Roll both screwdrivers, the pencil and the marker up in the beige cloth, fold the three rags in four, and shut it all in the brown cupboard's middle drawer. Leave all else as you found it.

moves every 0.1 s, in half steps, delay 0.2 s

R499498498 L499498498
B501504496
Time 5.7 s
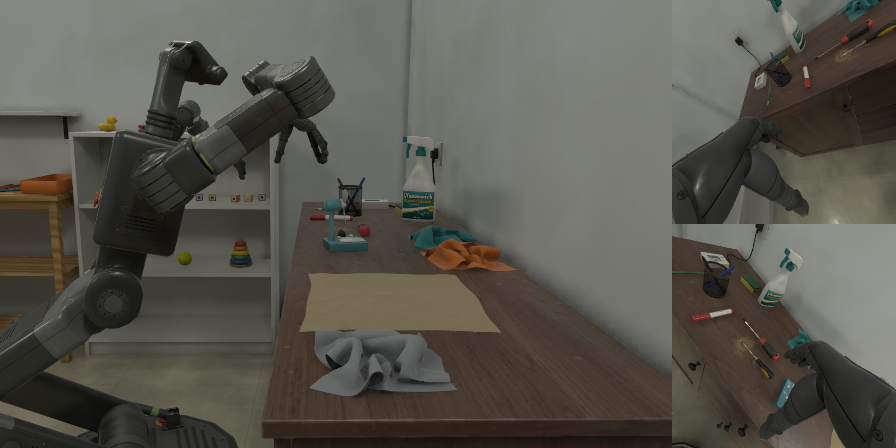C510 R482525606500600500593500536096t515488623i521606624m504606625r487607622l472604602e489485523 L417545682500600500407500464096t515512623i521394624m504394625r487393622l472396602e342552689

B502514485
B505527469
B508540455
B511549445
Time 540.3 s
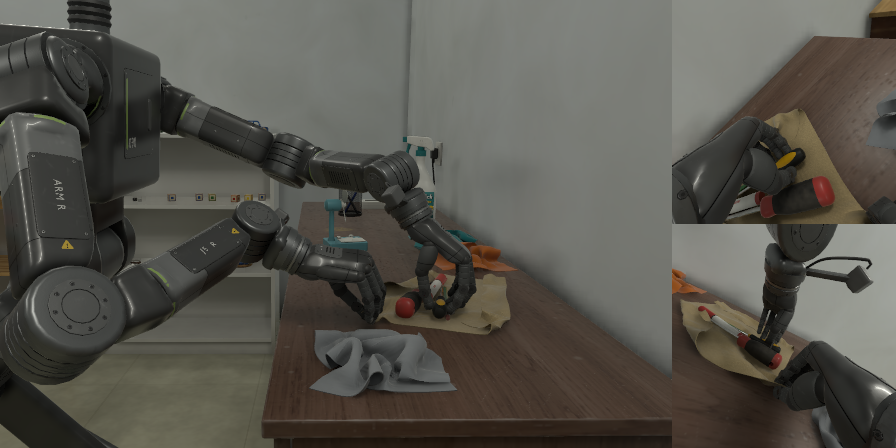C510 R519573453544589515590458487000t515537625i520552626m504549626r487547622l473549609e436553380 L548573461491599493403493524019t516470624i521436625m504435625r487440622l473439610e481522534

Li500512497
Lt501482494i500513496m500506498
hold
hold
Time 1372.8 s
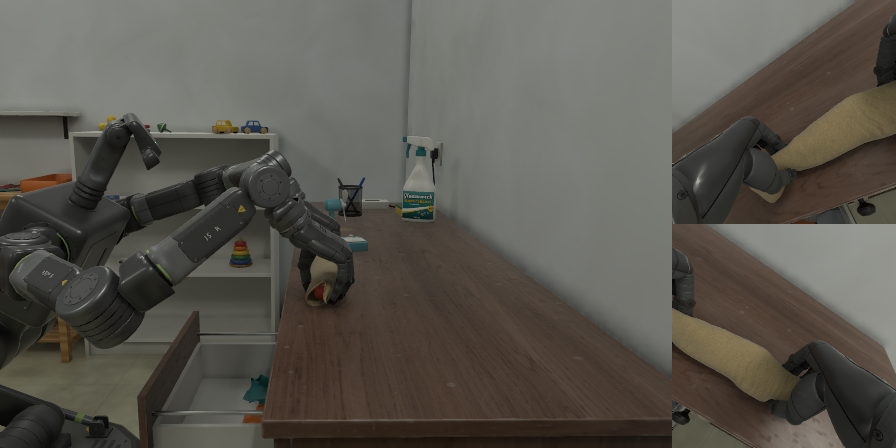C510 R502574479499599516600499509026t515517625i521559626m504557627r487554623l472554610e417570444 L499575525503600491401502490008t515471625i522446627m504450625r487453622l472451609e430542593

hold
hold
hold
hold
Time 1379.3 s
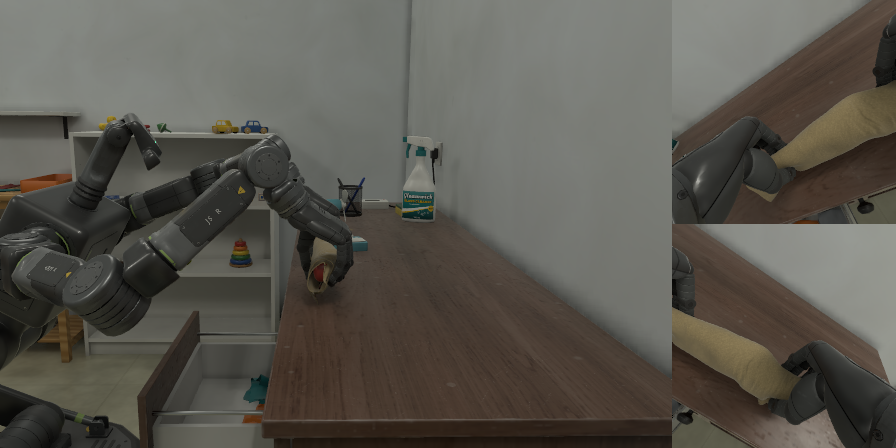C510 R501567479499599516600499509024t516519625i521560626m504556626r487553623l472554610e419566446 L498567525503600491401502490006t515469624i522445627m504451625r487453622l472451609e428538591

hold
Rl500498499
hold
hold
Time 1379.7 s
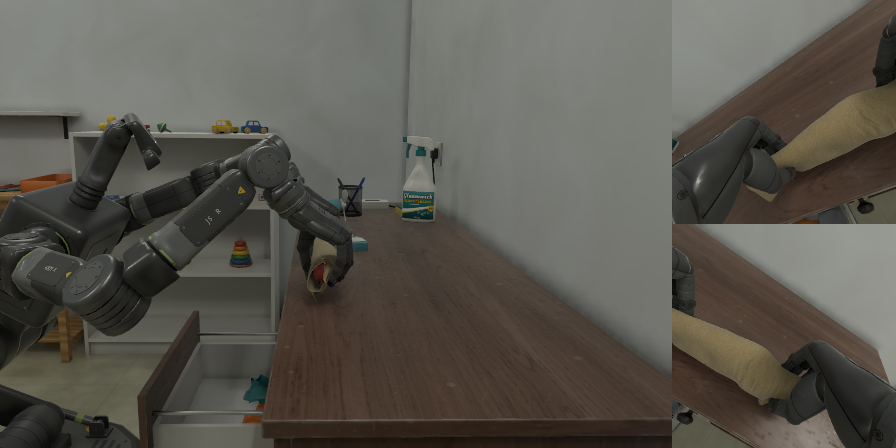C510 R501567479499599516600499509024t516519625i521560626m504556626r487552623l472554610e419566446 L498567525503600491401502490006t515469624i522445627m504451625r487453622l472451609e428538591

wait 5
R495494504 L493494504
R491490505 L490490507
R482482509 L482484511
R475476513 L475478515500502500500
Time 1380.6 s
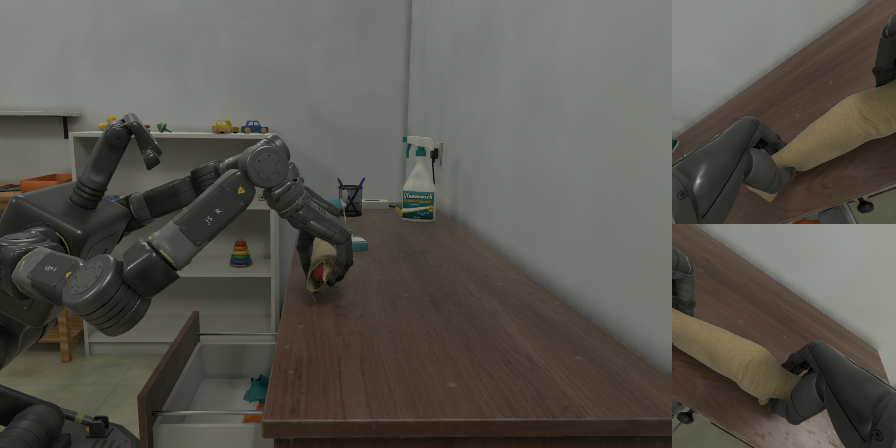C510 R501566480499599516600499509024t516519625i521560626m504556626r487552622l472553609e419566446 L497567525503600491401502490006t515469624i522445627m504451625r487453622l472451609e428538592

R468476518 L466476520
R464478521 L462478521
R462484526499500502500 L460484526499502502500
R462488528 L460490528e501488541
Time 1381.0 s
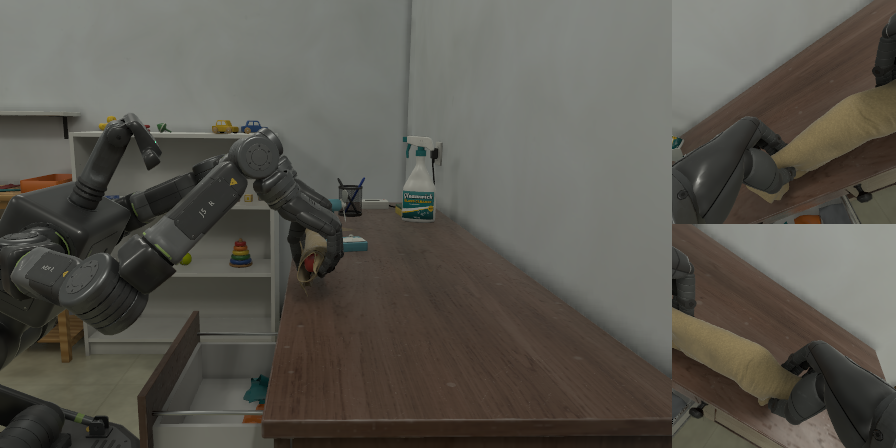C510 R495562483499599516600499509024t516519625i521560626m504556626r487552622l472553609e418565445 L491563529503600491401502490006t515469624i522445627m504451625r487453622l472451609e428535598

R461494530499502504500 L459496532499502504500
R459498531 L457498533
R457504533501502504500 L458502535501502504500
R457506533501500504500 L460504534501502504500
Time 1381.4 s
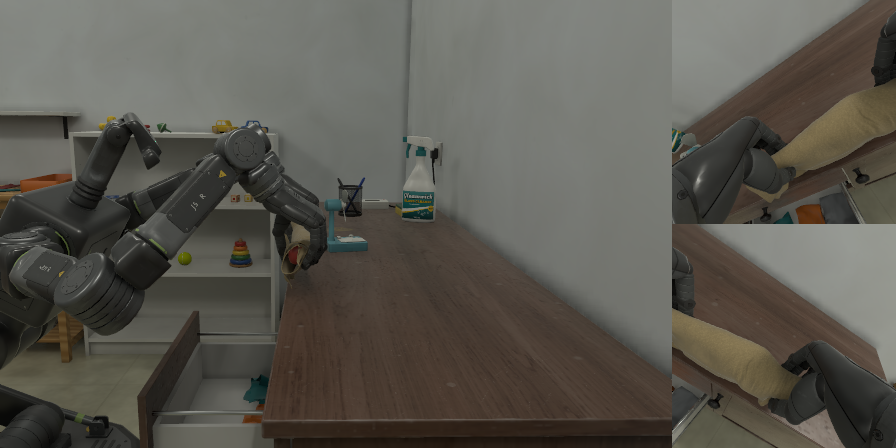C510 R487562488497599515600501509024t516519625i521560626m504556626r487552622l472553609e417565444 L484562535501600491400500491006t515469624i522444627m504451625r487453622l472451609e428533608

R457506533499500504500 L458506535499502504500
R457504533 L456506534499500504500
R458504535499502504500 L456506535499500504500
R458506535 L458506535501502504500
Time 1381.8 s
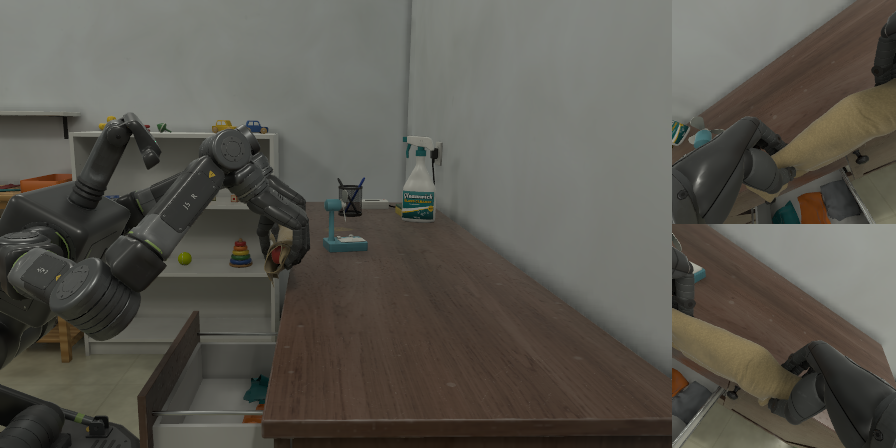C510 R480563494495599515600503509024t516519625i521560626m504556626r487552622l472553609e416566443 L477564540499600491400498491006t515469624i522444627m504451625r487453622l472451609e428534617

R458506535499502504500e499500498 L460506534501502504500
R458506535e497498497 L460506534e495500539
R460506534501500504500e495492495 L460508534499502504500e493500540
R462508534501500504500e494490493 L462508536499502504500
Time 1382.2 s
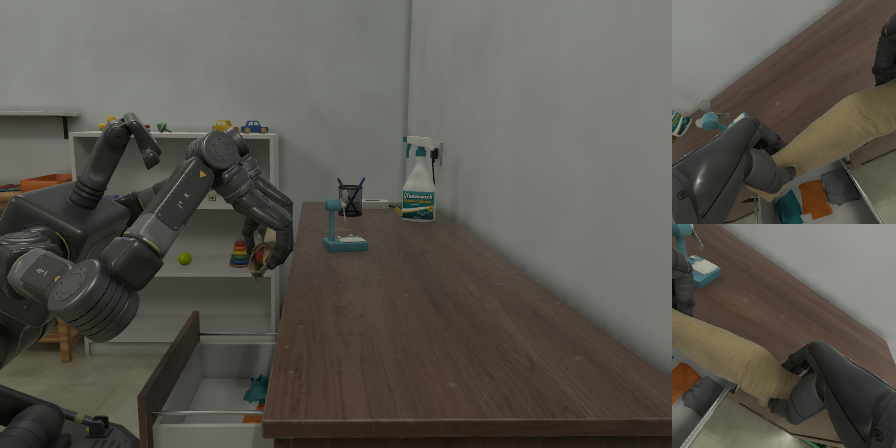C510 R471565501493599515600506508024t516519625i521560626m504556626r487552622l472553609e415567442 L468566547496600491400496491006t515469624i522445627m504451625r487453622l472451609e427534624

R464512535e497492497 L464512535
R469518536499502504500 L469518536501502504500
R473520535 L473518537
R475524536499502504500 L478524538499500504500
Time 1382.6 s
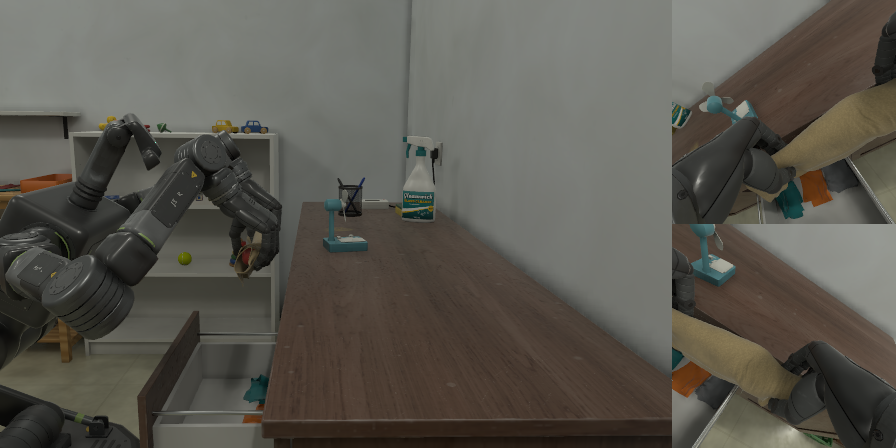C510 R465569508491598515599508508024t516519625i521560626m504556626r487552622l472553609e415565442 L462569554494599491401493492006t515469624i522444627m504451625r487453622l472451609e426535632

R481528537 L481528537499500504500
R484530538499500504500 L484532538
R486532537 L486534537501502502500
R486534537501500504500 L488534537501502504500
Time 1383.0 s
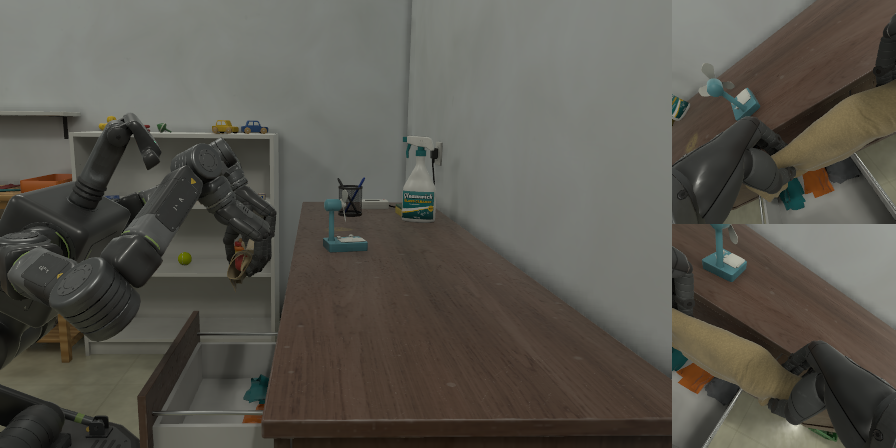C510 R461575514489598515599510507024t516519625i521560626m504556626r487552622l472553609e417567444 L459575561492599491401491492006t515469624i522445627m504451625r487453622l472451609e425538640

R488534537501502502500 L488536537
R488534537499502502500 L488534537499502504500
R488534537499502504500 L488536537e487522541
R488534537 L488534539
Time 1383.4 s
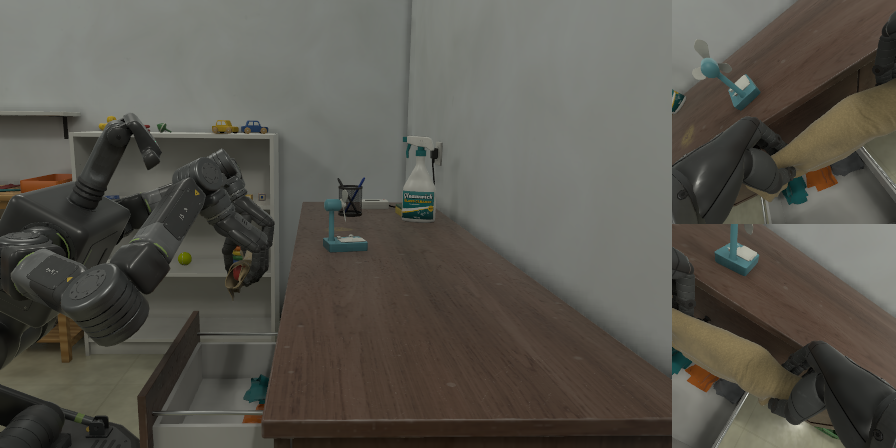C510 R459582521487598515599512507024t516519625i521560626m504556626r487552622l472553609e419570446 L457582568489599491401489493006t515469624i522445627m504451625r487453622l472451609e424543647

R488534537 L488534537501500502500
R488536537499500502500 L488536537499500504500
R488534537499500504500l501499500 L488536537
R488536537 L488536537499502504500
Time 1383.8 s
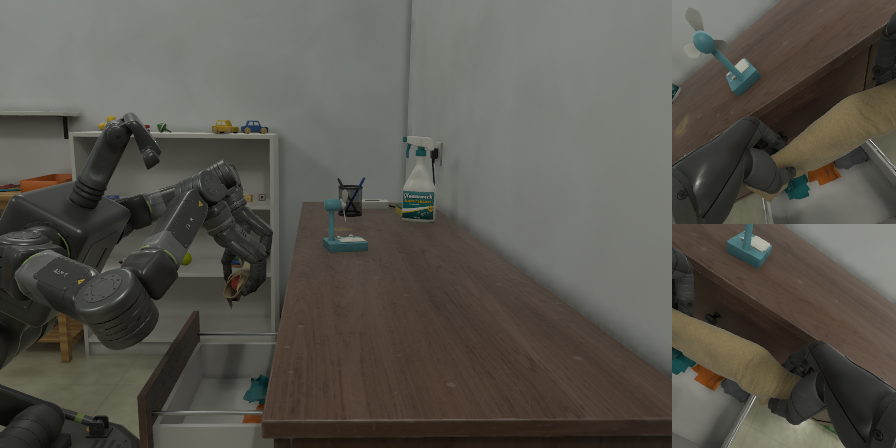C510 R457589528485598515599514507024t516519625i521560626m504556626r487552622l472553609e422573450 L455590575487599490401487493006t515469624i522445627m504451625r487453622l472451609e421547654

R487534535501502502500 L488534537
R485534535501502502500 L487534535501502502500
R487536535 L487536535501502502500
R487536533499500504500 L487536533501502504500
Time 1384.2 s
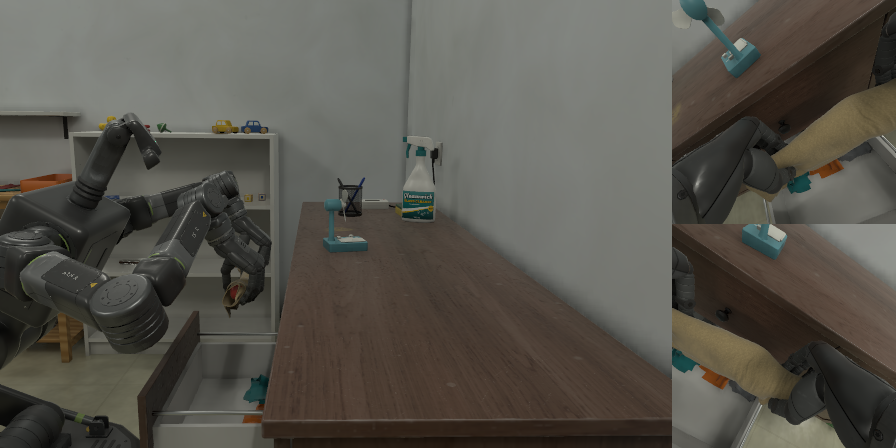C510 R454596535483597515599516506024t516519625i521560626m504556626r487552622l472553610e425577455 L453596581486599490401485494006t515469624i522445627m504451625r487453622l472451609e417553661

R488538531e509516518 L488538531
R485540527501502504500 L487540529501500502500
R484540525501502502500 L484542525499500502500
R485542521 L485542521499500504500e483520521
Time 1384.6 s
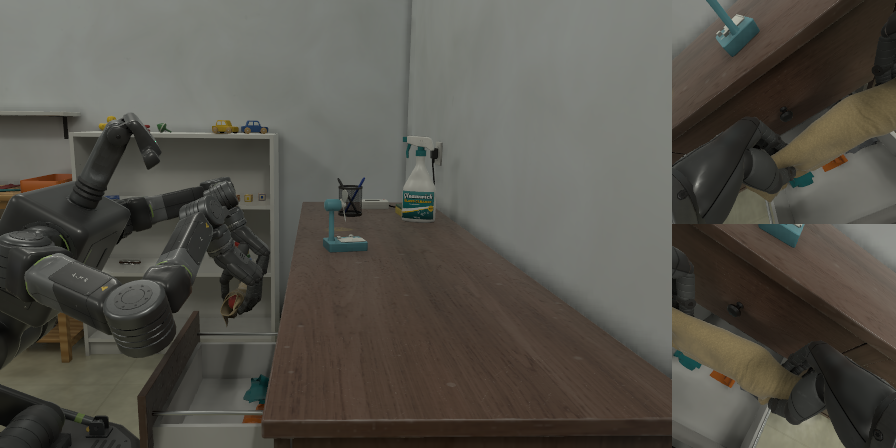C510 R452604541481597515598518506024t516520625i521561626m504556626r487552622l472553610e427580458 L450604587484598491402483494006t515469624i522445627m504451625r487453622l472451609e413558667

R485542519499500502500 L485542519
R484544517 L484544517
R484546515501500504500 L482546518501500502500
R485546515 L484546515
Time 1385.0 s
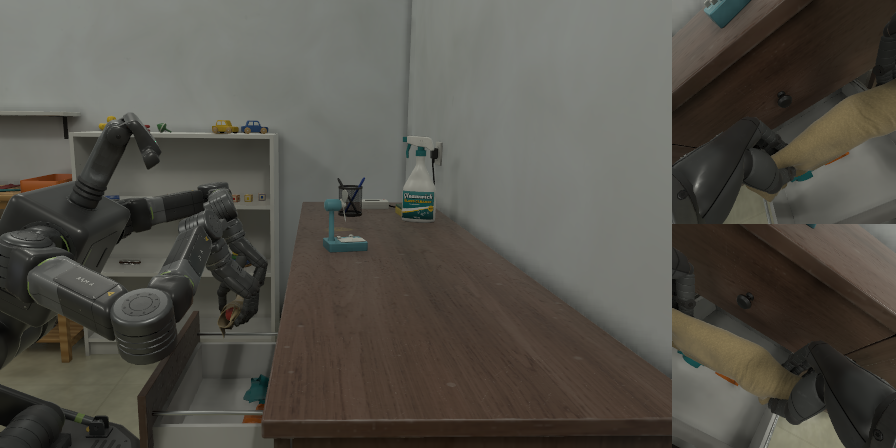C510 R449614545479597515598520506024t516520625i521561626m504556626r487552622l472553610e427585461 L447614591482598491402481494006t515469624i522445627m504451625r487453622l472451609e410562671

R484546515501500504500 L484546515499500504500
R484546515 L484546515
R484546515499500502500 L484546515
R483546513e498524509 L484546515501502502500e489518512
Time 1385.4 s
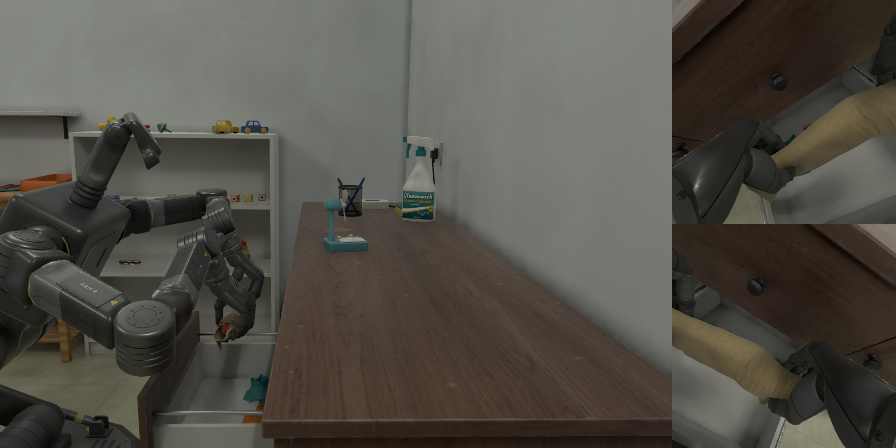C510 R446623548477596515597522506024t516520624i521561626m504556626r487552622l472553610e426591463 L444624594479597490403479494006t515469624i522445627m504451625r487453622l472451609e407567674

R485546513499502502500e498522507 L485546513
R485548513 L485546513501500502500
R487546512501500504500 L485546513501500502500
R486546510 L486546510499500504500
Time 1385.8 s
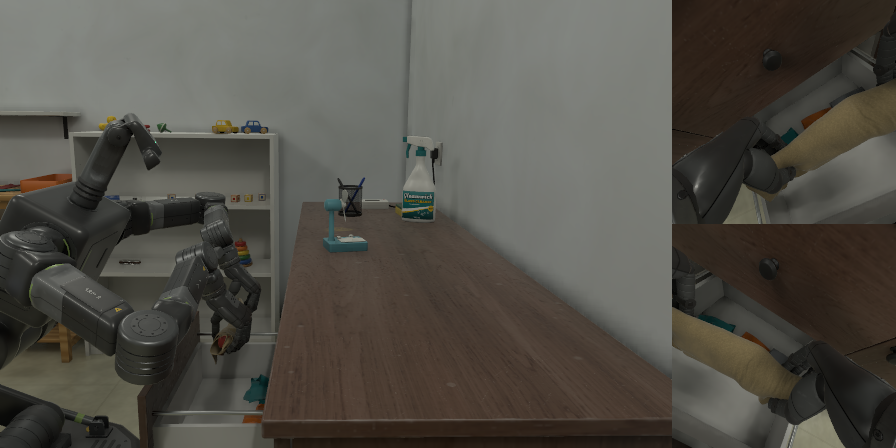C510 R443631550476596515597524505024t516520624i521561626m504556626r487552622l472553610e426596464 L442632597478597491403478494006t515469624i522445627m504451625r487453622l472451609e405570676

R490548507501500502500 L488548508
R491550505 L491548507
R492550502 L491550505
R492550502 L492548502
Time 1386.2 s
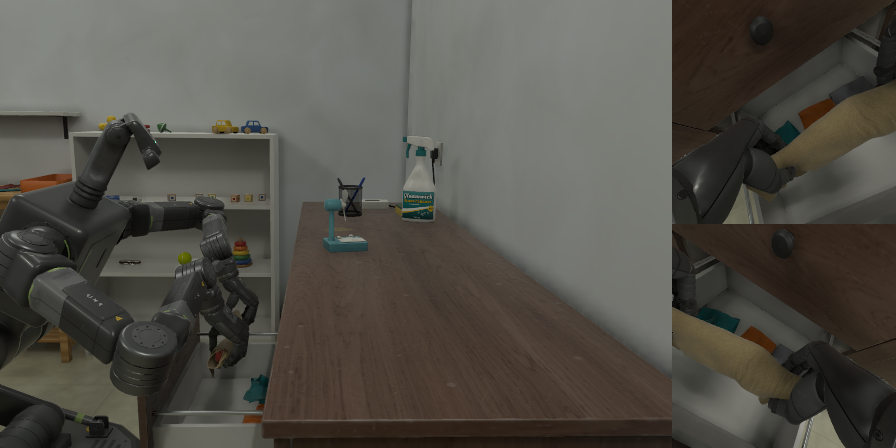C510 R441643552474595515597525506023t516520624i521561626m504556626r487552622l472553610e424601465 L440643599476597490403475494006t515469624i522445627m504451625r487453622l472451609e403575677

R494550500 L494550500
R494550500 L494550500e503522495
R495546497 L494546500e504518493
R496538499 L496538499
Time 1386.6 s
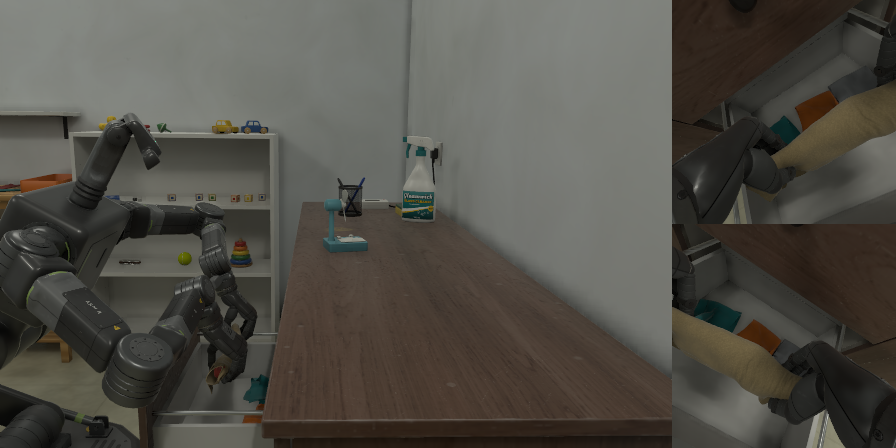C510 R440653553474595515597525506023t516520624i521561626m504556626r487552622l472553610e421607465 L439653599476597490403475494006t515469624i522445627m504451625r487453622l472451609e403581676

R498526499 L498526499
R498516499 L498516499
hold
hold
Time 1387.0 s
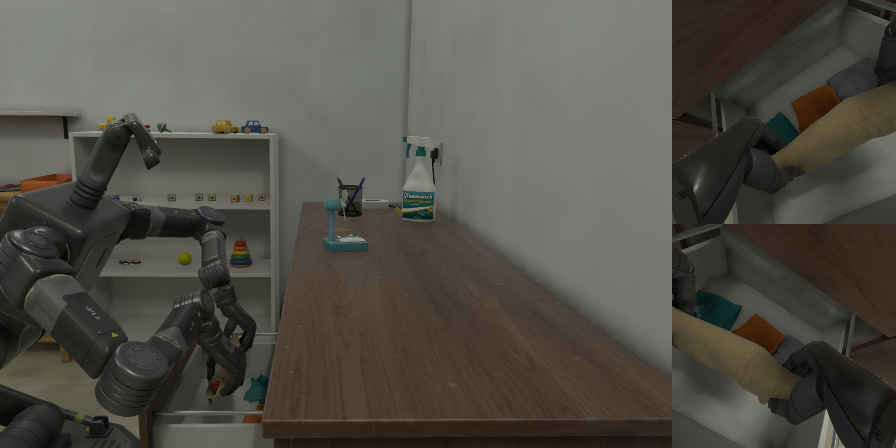C510 R440658553474595515597525506023t516520624i521561626m504556626r487552622l472553610e419609465 L438658599476597490403476494006t515469624i522445627m504451625r487453622l472451609e403583675

R500498500
L498498501
hold
hold
